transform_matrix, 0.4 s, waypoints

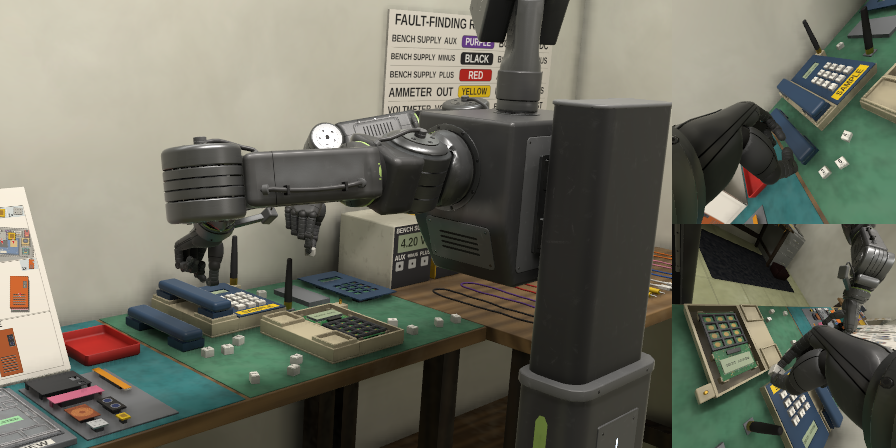R 450 40 144, 1 0 -100, -51 86 -1, 2, tips 13 29 104, 13 50 105, 6 37 56, -8 34 50, -18 34 45. L 428 291 116, 0 0 -100, -98 17 0, 5, tips 15 -27 90, 15 -52 92, 5 -37 63, -9 -34 56, -18 -33 51. Base. Camera -717 1119 526, 70 -68 -21, -69 -72 5
right matrix: -0.862 -0.507 0.008 0.450 -0.507 0.862 -0.002 0.040 -0.005 -0.005 -1.000 0.144; gripper: 0.002; thumb: 0.013 0.029 0.104; index: 0.013 0.050 0.105; middle: 0.006 0.037 0.056; ring: -0.008 0.034 0.050; little: -0.018 0.034 0.045
left matrix: -0.175 -0.985 0.004 0.428 -0.985 0.175 -0.004 0.291 0.003 -0.005 -1.000 0.116; gripper: 0.005; thumb: 0.015 -0.027 0.090; index: 0.015 -0.052 0.092; middle: 0.005 -0.037 0.063; ring: -0.009 -0.034 0.056; little: -0.018 -0.033 0.051
base: 0.000 0.000 0.000

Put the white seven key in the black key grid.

right matrix: -0.416 -0.909 -0.003 0.368 -0.909 0.416 0.000 0.059 0.001 0.003 -1.000 0.143; gripper: 0.000; thumb: 0.013 0.034 0.103; index: 0.014 0.045 0.104
left matrix: -0.175 -0.985 0.005 0.428 -0.985 0.175 -0.003 0.291 0.002 -0.005 -1.000 0.116; gripper: 0.006; index: 0.014 -0.052 0.091; little: -0.018 -0.033 0.050
